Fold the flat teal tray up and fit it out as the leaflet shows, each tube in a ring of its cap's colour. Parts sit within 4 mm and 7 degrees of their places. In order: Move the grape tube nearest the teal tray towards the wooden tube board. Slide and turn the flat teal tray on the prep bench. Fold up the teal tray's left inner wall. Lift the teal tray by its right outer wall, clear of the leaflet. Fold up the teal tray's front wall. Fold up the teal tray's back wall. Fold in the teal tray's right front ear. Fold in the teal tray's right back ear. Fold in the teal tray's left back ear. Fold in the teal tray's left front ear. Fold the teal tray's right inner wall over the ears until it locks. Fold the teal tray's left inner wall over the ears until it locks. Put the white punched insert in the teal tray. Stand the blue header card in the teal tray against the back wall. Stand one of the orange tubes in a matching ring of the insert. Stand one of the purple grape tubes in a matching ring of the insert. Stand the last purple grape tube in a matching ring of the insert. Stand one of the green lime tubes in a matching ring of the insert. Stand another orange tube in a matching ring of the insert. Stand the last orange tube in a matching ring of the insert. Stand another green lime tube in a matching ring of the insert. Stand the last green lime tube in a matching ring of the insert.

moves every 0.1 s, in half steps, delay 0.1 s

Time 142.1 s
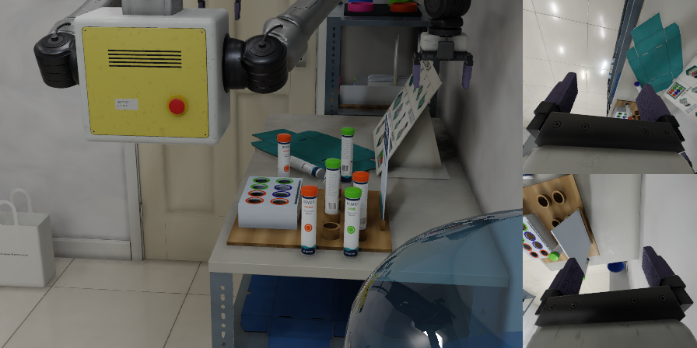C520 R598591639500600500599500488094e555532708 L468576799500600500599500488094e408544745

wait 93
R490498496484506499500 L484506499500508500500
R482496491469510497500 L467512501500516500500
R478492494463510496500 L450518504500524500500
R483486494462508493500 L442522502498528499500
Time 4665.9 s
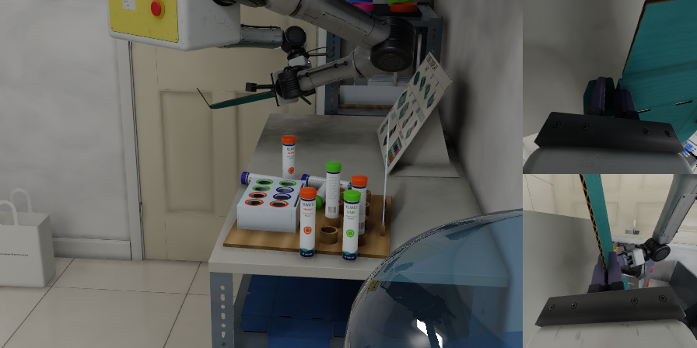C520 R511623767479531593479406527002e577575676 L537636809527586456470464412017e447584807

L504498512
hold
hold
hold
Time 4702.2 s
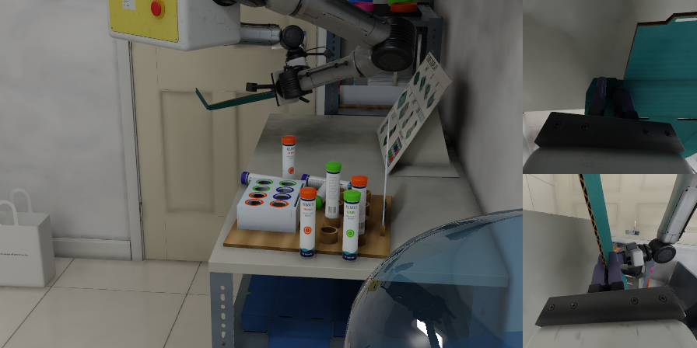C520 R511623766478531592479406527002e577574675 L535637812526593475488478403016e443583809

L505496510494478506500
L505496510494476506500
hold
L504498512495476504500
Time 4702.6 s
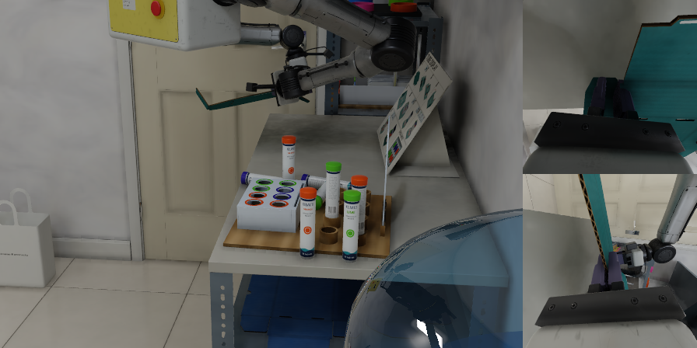C520 R511623767478531593479406527002e577574675 L535636812526593475492477403016e443583809

L503498511494476506500
L504496509494476506500
L505496510492476505500
L505496510492476505500
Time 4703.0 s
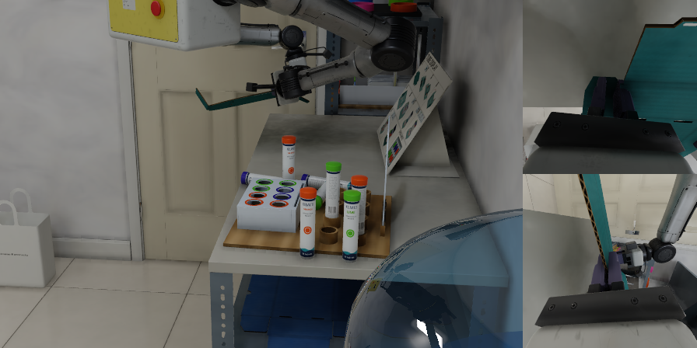C520 R511623767478531593479406527002e577574675 L535637812527593476495477403015e442584809

hold
L505496510493476507500
L505496510493474507500
L508494510492474505500
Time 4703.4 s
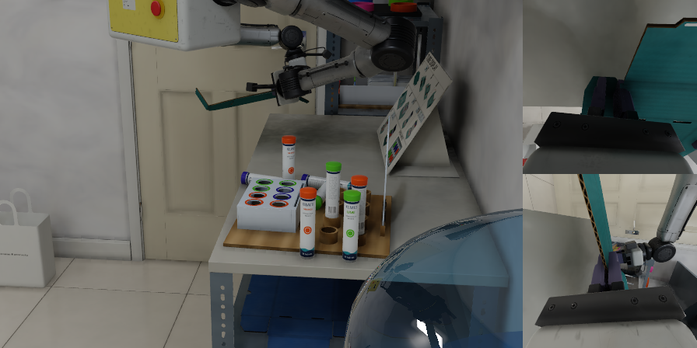C520 R511623767478531593479406527002e577574675 L534637812526593476497476403015e442584809

L507494511492474505500
L505496510491472506500
L505496510493472507500
L508494510493474507500
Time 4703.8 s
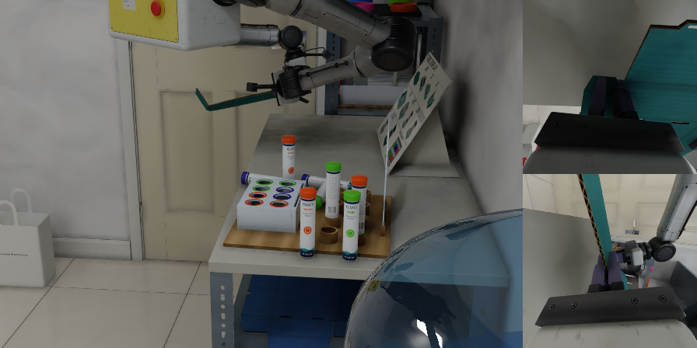C520 R511623767479531593479406527002e577574675 L534637812527593476501475403015e442584809

L508494510491474506500
L507494511491472506500
hold
L508494510491474506500
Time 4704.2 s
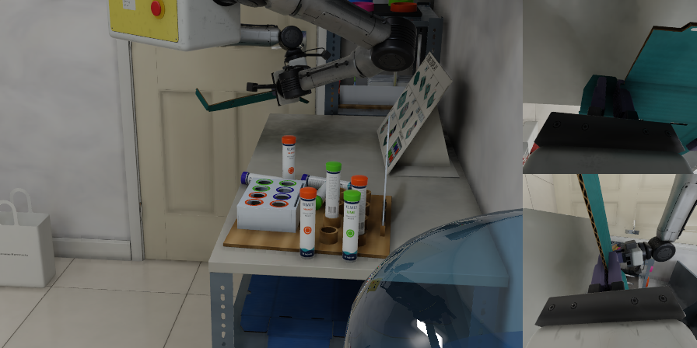C520 R511623767479531593479406527002e577574675 L534637812526593476503474403015e442584809

L508494510491474506500
hold
L508494510492474505500
hold
hold
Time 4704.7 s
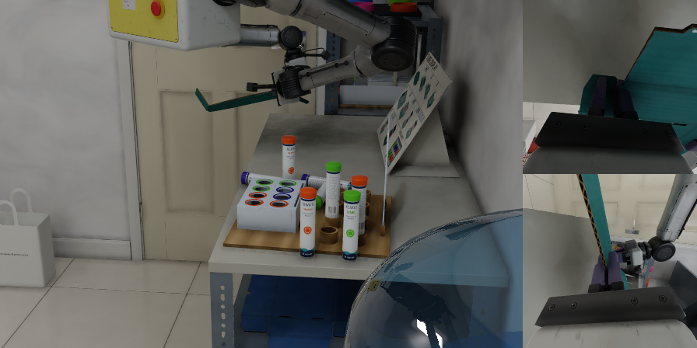C520 R511623767479531593479406527002e577574675 L534637812527593476504474404015e442584809

hold
L509492512494478506500
L509492512495482504500
L510494511495486504500
L510494511496490502500
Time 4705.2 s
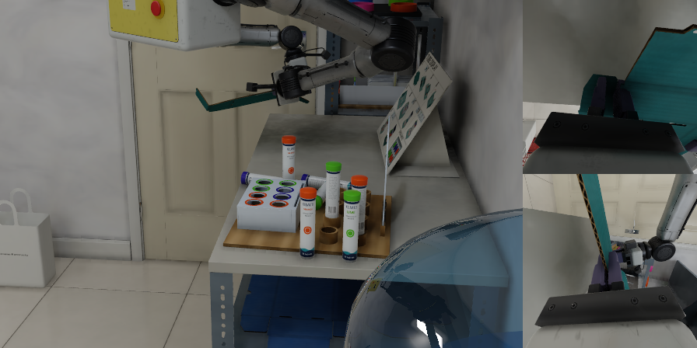C520 R511623767480531593479406527002e577574675 L534637812527593476503474403015e442584809

L509494512497492501500e510490504
L506494513497496501500
L506494513500498500500
L506496513501502498500
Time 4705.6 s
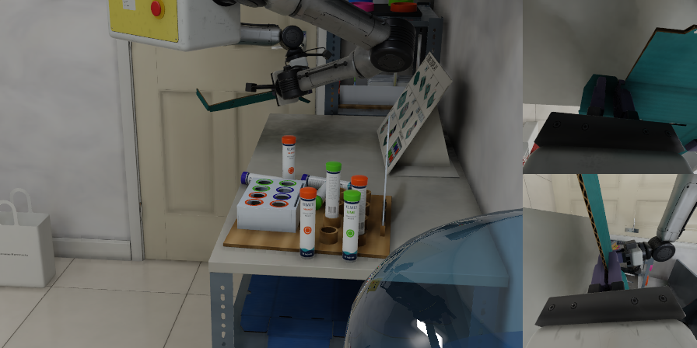C520 R511623767481531593479406527002e577575676 L535637812526593476501475403016e443583809

L504496512501504498500
L503498514502508497500
L502498515502510497500
L502498515502512497500
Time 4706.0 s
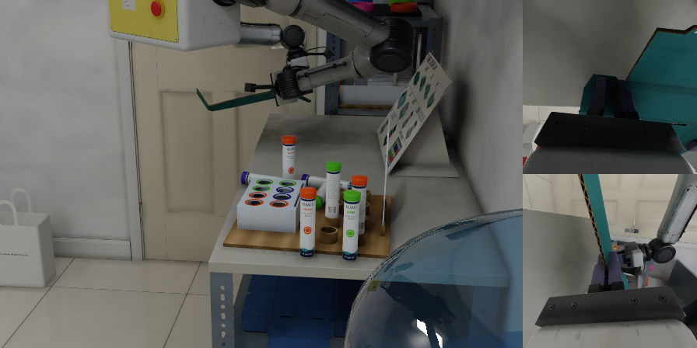C520 R510623767480531593479406527002e577575676 L536636812527593476499475403017e444583809

L500498514505516496500
L499498516506518494500
L499500516506522494500
L498500518507524493500
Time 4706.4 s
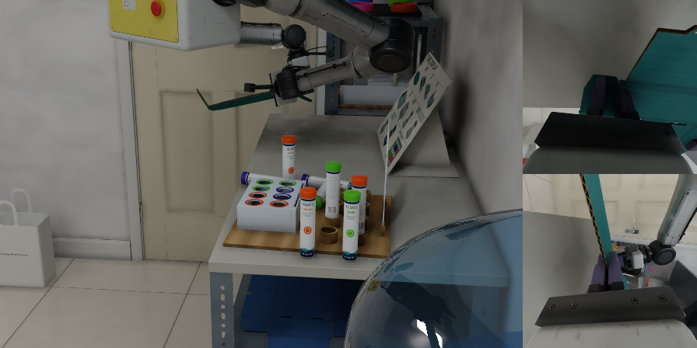C520 R510623767480531593479406527002e576575677 L537636812527593476496476403018e445583809

L497500517507526493500
L494502517510528492500
L497502517510528492500
L497502517509528494500
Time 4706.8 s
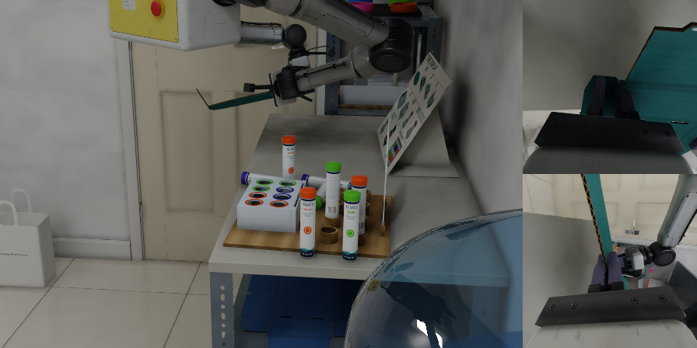C520 R509623767479531593479406527002e576575677 L537636813527593476490478403018e445582809

L497500517507528493500
L497500517507526493500
L497500517507524493500
L497500517508524495500
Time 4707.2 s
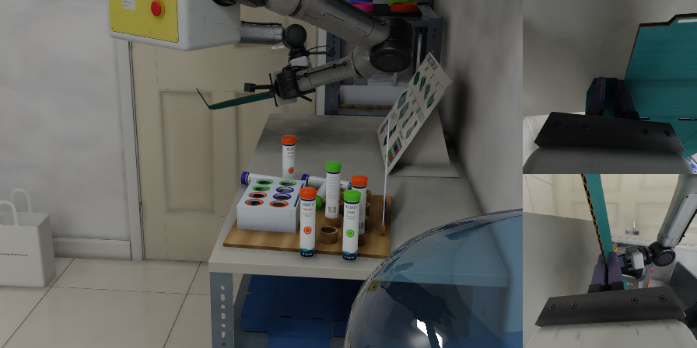C520 R510623767479531593479406527002e577575676 L537636813527593475480481404017e445582809

L497502517508522495500
L498502515506520494500
L496502514505518496500
L496500514505516496500
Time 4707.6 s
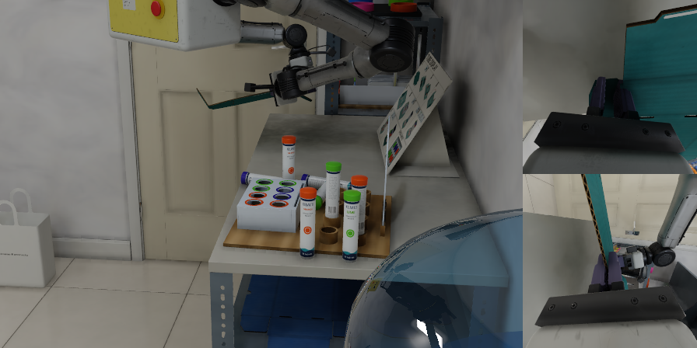C520 R510623767478531593479406527002e577575676 L538636813527593475472483406017e446582809

hold
L496502514
hold
hold
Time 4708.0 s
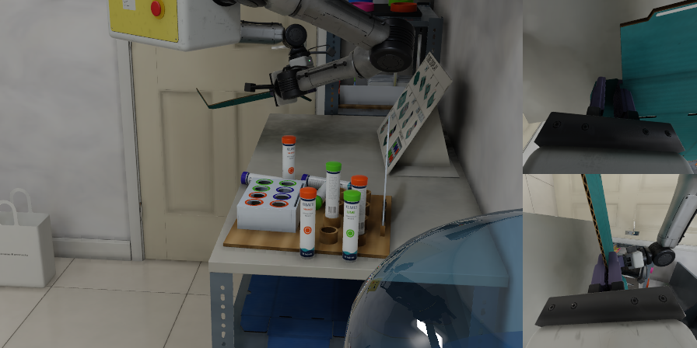C520 R510623767478531592479406527002e577575676 L538636813527593476469484406017e446582809

L496500514504512498500
L496500514504514498500
L498502515505516496500
L498502515505516496500
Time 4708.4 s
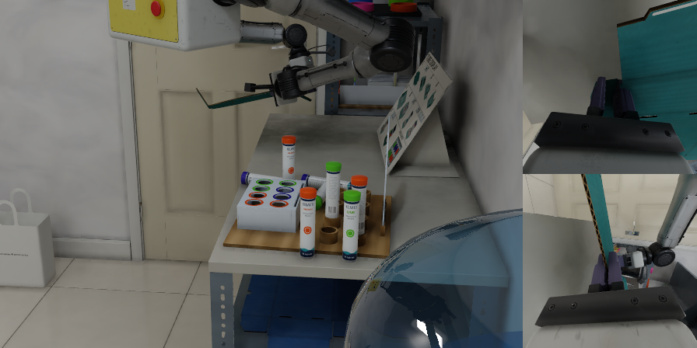C520 R510623767478531592479406527002e577575676 L538636813527593476466486407017e446582809

L498500515505516496500
L496500514505516496500
L497500512505516496500
L497502512506516499500
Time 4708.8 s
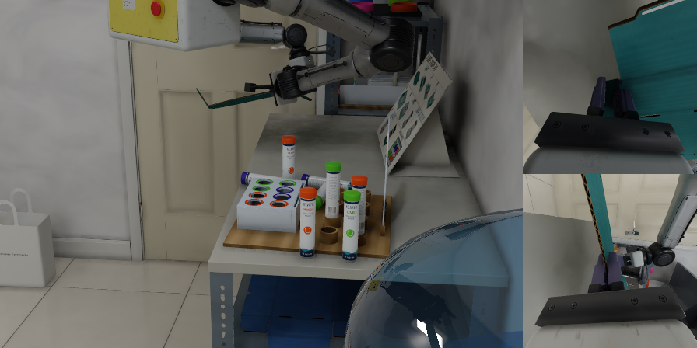C520 R510623767478531592479406527002e577575676 L538636814527593475460488409016e446582809

L499502513506516499500
L499500513505516496500
L498500515505514496500
L496500514505514496500
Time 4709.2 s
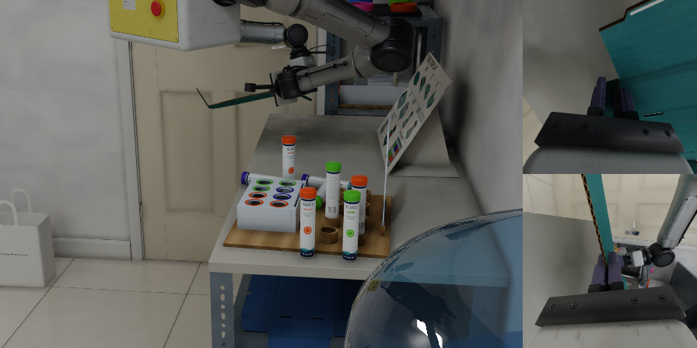C520 R510623767478531592479406527002e577575676 L538636814527593476454490412017e446581809

L499500513505514496500
L499502513504514498500
L499502513504514498500
L498500515505514496500
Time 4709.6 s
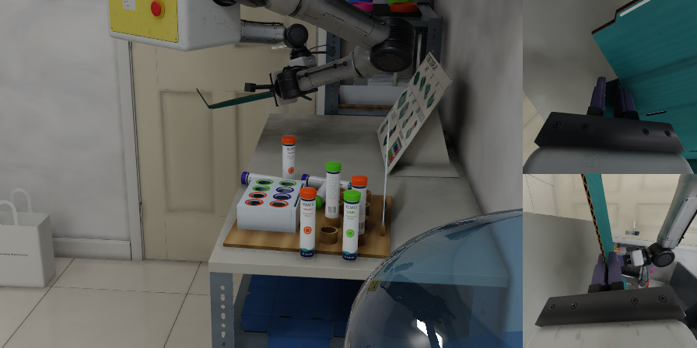C520 R510623767478531592479406527002e577575676 L539636814527593475449492415016e447581809

L498500515505514496500
L496500514505514496500
L497500512505514496500
L499500513504514498500
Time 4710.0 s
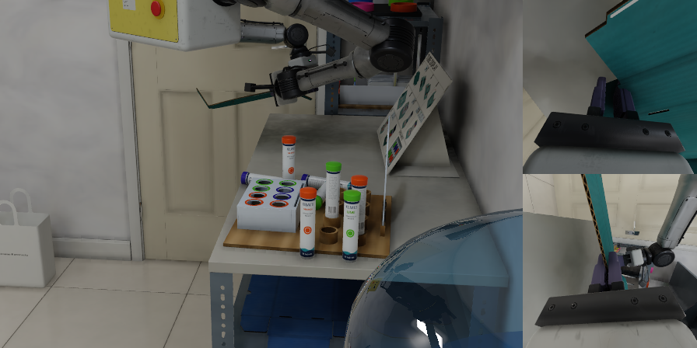C520 R510623767478531593479406527002e577575676 L539636814527593476444495417016e447581809

L499500513504514498500
L499500513505514496500
L496500514505514496500
hold
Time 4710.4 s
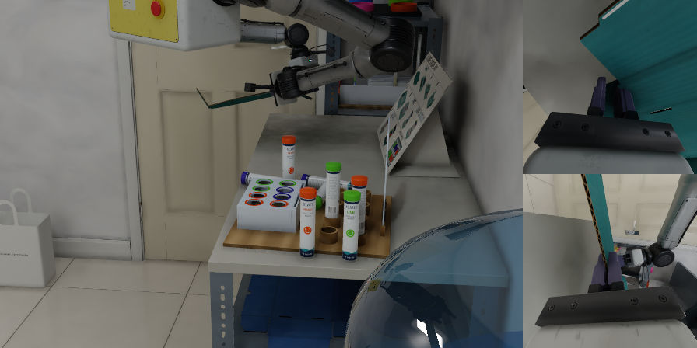C520 R510623767478531593479406527002e577575676 L539636814527593475440496420016e447581809

hold
L497500512503508499500
hold
hold
L499500513504508498500
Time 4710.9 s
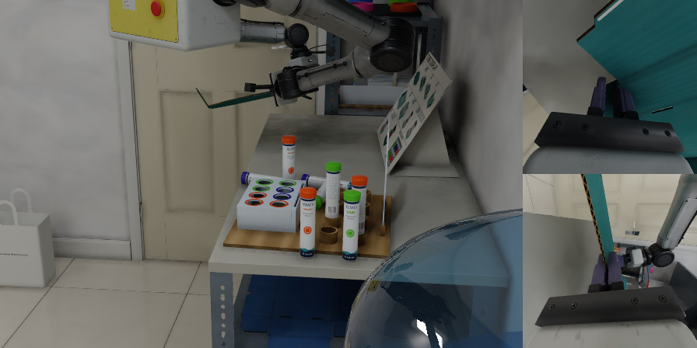C520 R510623767478531592479406527002e577575676 L539636814527593475439497421016e447581809

L499500513504510498500
L499500513505512496500
L499500513505514496500
L497500512505514496500
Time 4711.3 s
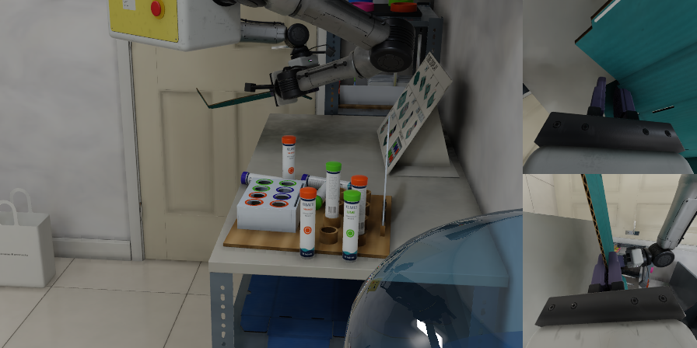C520 R510623767478531593479406527002e577575676 L539636814527593476436498423016e448581809

L500500512505514496500
L500500512505514496500
L500500512505514496500
L499500513505514496500
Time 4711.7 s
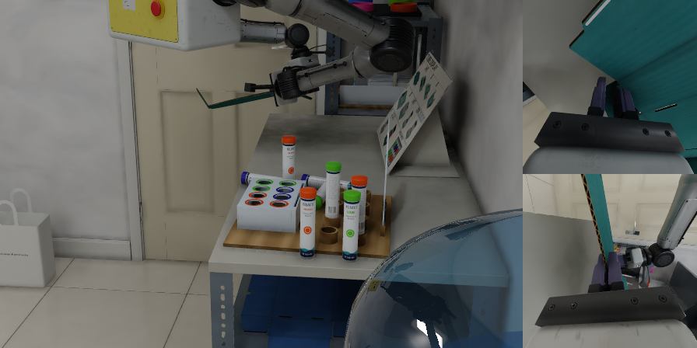C520 R510623767479531593479406527002e577575676 L539636814527593475432501427016e448581809

L497500512505514496500
L500498512507514497500
L500500512506514499500
L500500512505514496500
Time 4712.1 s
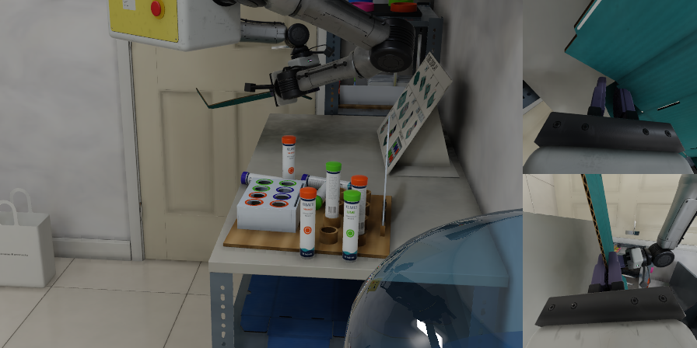C520 R510623767479531593479406527002e577575676 L540635814527593476427503431016e448580809

L497500512505514496500
L497500512505516496500
L500500512505514496500
L500500512505514496500
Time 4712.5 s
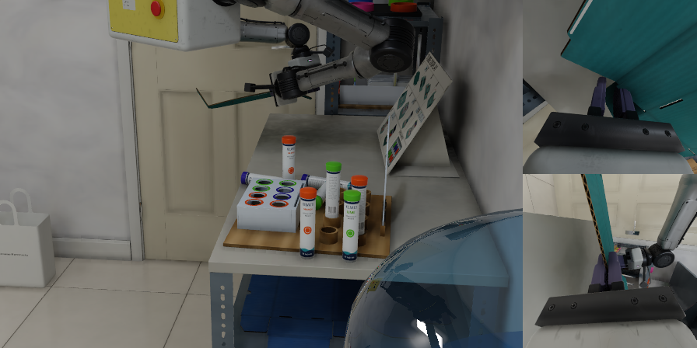C520 R510623767478531593479406527002e577575676 L540635814527593476423506436015e448580809

L500500512504514498500
L500500512504514498500
L500498512505514496500
L498500511505512496500
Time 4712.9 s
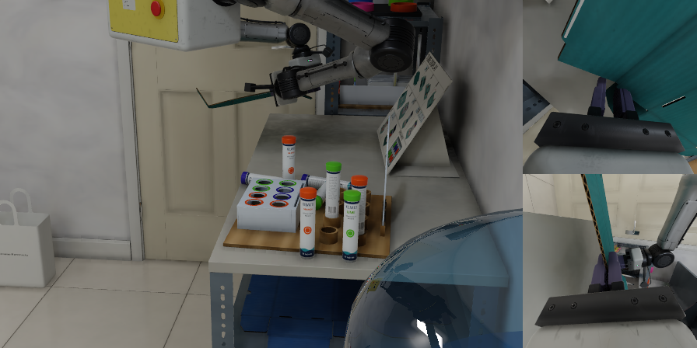C520 R510623767479531593479406527002e577575676 L540635814527593475420507441015e449580809

L498500511505512496500
L500500512504512498500
L500500512504510498500
L498500511504508498500
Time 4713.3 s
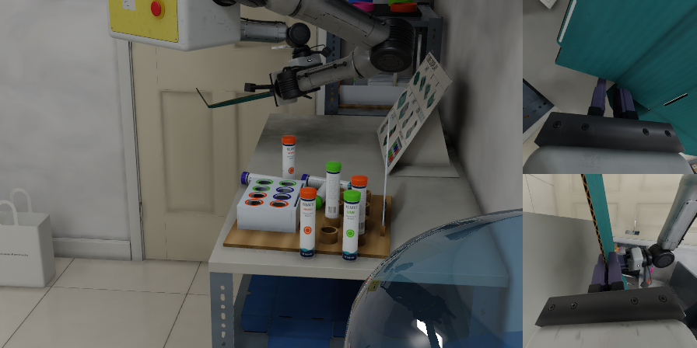C520 R510623767479531593479406527002e577575676 L541635814527593475417509444015e449580809

hold
hold
hold
L500502512504508498500
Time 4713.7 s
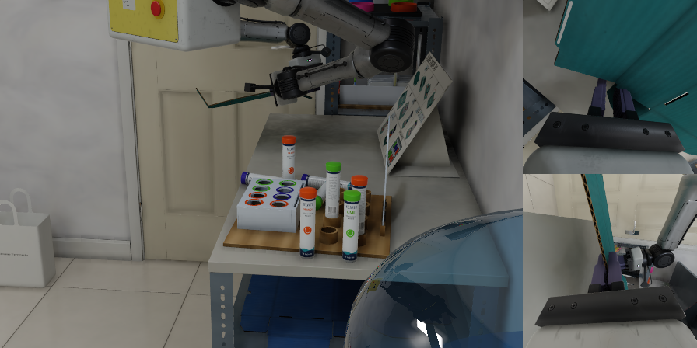C520 R510623767478531593479406527002e577575676 L540635814527593475417510445015e449580809

L501500510504512498500
L499500509505514496500e501490506
L499500509505512496500
L501500510506510499500
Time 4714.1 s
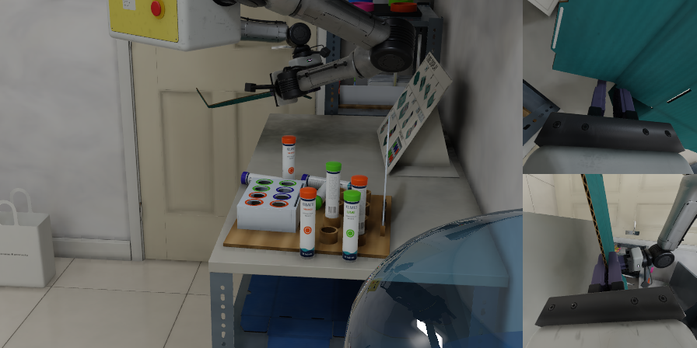C520 R510623767478531592480406527002e577575676 L540635814527593475413512452015e449579809

L502500508506512499500
L502498508505512496500
L499500509505510496500
L499500509505510496500
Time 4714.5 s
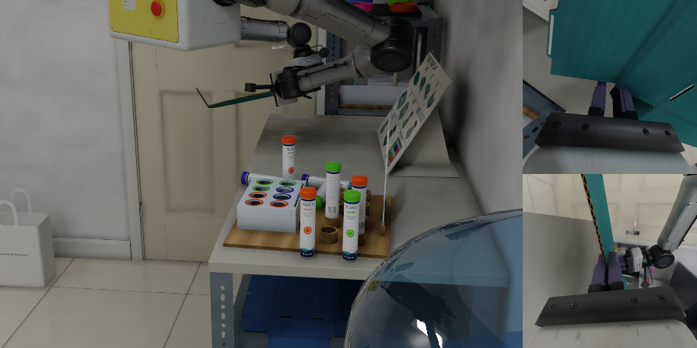C520 R510623766478531592479406527002e577575676 L541635814527593475411515458015e449579809

L502500508505512496500
L502498508504512498500
L502498508504512498500
L500500507505512496500
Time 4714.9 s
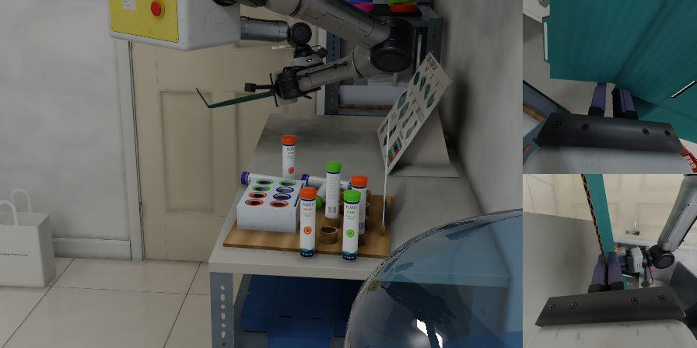C520 R510623766478531593479406527002e577575676 L541635814527593475408517464014e450578809

L499500509507512497500
L499500509507514497500
L502500508505514496500
L500500507504512498500
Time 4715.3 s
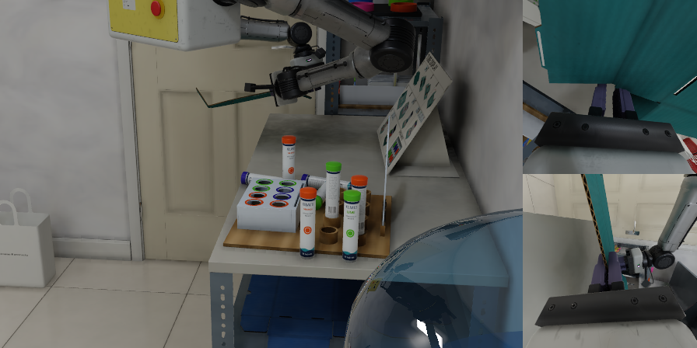C520 R510623766478531592480406527002e577575676 L542635814527593475406520472014e450578809

L500500507504512498500
L500500507505512496500
L500500507507512497500
L500500507507514497500
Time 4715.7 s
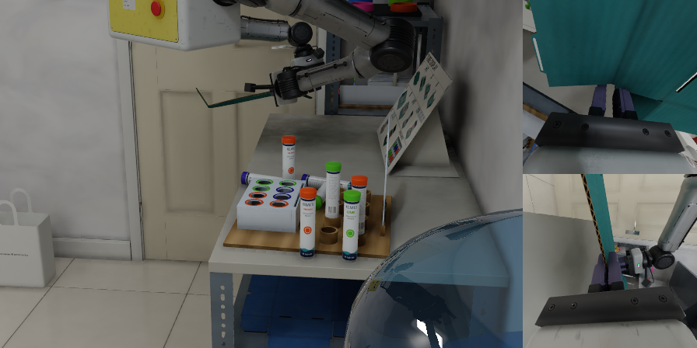C520 R510623766479531593480406527002e577575676 L542634814527593475405522478014e450578809

L500500507505514496500
L499500509504512498500
L499502509504508498500
L499500509504506498500
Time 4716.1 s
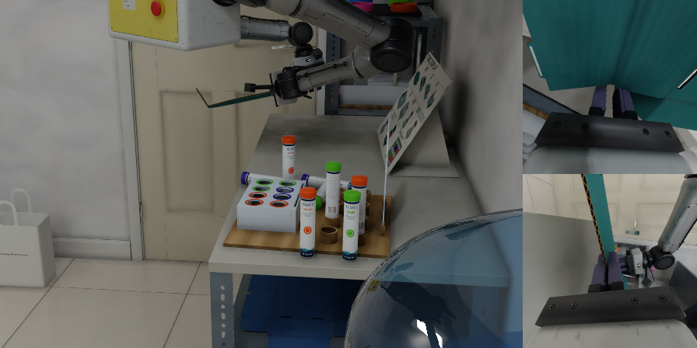C520 R510623766479531593480406527002e577575676 L542634814527593475404524484014e451578809

hold
hold
hold
L500502507503506499500
L500502507504510498500
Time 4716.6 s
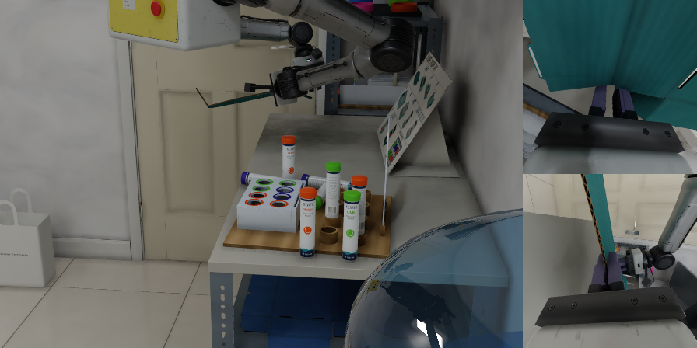C520 R510623766479531593480406527002e577575676 L542634814527593475404524485014e451578809

L500500507505512496500
L499500509507514497500
L499502509507514497500
L499502509505514496500
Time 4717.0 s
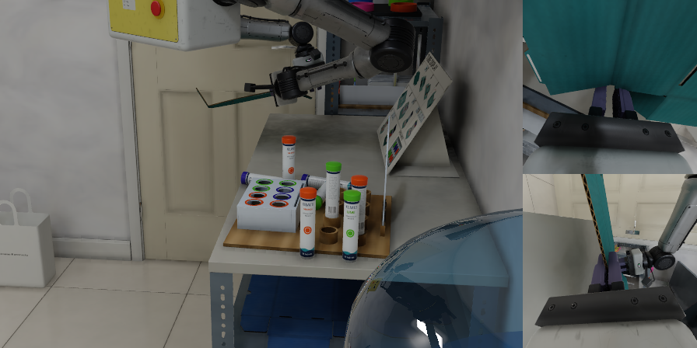C520 R510623766479531593480406527002e577575676 L543634814527593475404526492014e451578809

L499500509505514496500
L499500509507514497500
L500502507507514497500
L499502509508516495500
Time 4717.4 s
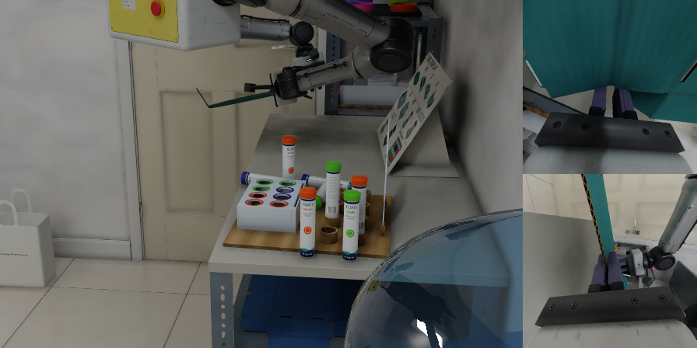C520 R510623766479531593480406527002e577575676 L543634814527593475404527498014e452578809

L497502508508518495500
L497502508508518495500
L499502509508518495500
L499502509509520494500
